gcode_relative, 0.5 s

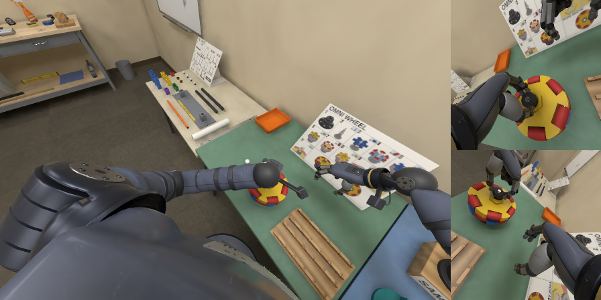R 500 -201 979, 0 0 -100, 45 89 0, 62, tips 15 8 124, 24 85 125, 6 85 125, -10 40 66, -21 40 60. L 429 -5 955, -1 -1 -100, -99 10 1, 31, tips 16 -25 124, 24 -72 125, 6 -71 125, -10 -40 65, -21 -39 58. Base. Camera 115 33 1520, 51 28 -81, 47 -88 0

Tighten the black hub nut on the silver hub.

T1 G91 G1 X0.0 Y0.0 Z0.0 A0.0 B0.0 C0.0 S62.0
T2 G91 G1 X1.0 Y-1.1 Z0.9 A-0.2 B-0.9 C-55.1 S15.6
T2 M100 (thumb) -0.8 -1.8 -0.3
T2 M100 (index) -0.3 0.9 0.1
T2 M100 (ring) 0.1 0.1 -3.8
T2 M100 (little) 0.4 0.0 -1.8
